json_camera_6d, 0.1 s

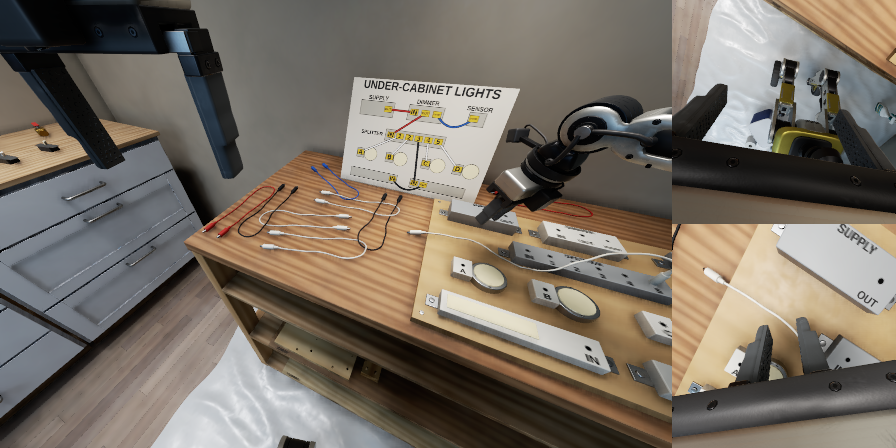R 320 -17 467, -10 54 84, 94 -23 27, 26. L -149 -59 195, 0 75 66, 99 10 -11, 110. Base. Head 8 41. Camera 398, 0 -75 -66
{"right": {"position": [0.320, -0.017, 0.467], "rotation": [-0.338, -0.810, 0.480, 0.936, -0.233, 0.266], "gripper": 0.026}, "left": {"position": [-0.149, -0.059, 0.195], "rotation": [0.146, -0.651, 0.745, 0.989, 0.095, -0.110], "gripper": 0.110}, "base": [0.000, 0.000, 0.000], "head": [0.148, 0.717]}

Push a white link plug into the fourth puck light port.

{"right": {"position": [0.281, -0.022, 0.487], "rotation": [-0.566, -0.777, 0.277, 0.786, -0.407, 0.466], "gripper": 0.026}, "left": {"position": [-0.149, -0.059, 0.195], "rotation": [0.146, -0.651, 0.745, 0.989, 0.095, -0.110], "gripper": 0.110}, "base": [0.000, 0.000, 0.000], "head": [0.148, 0.717]}
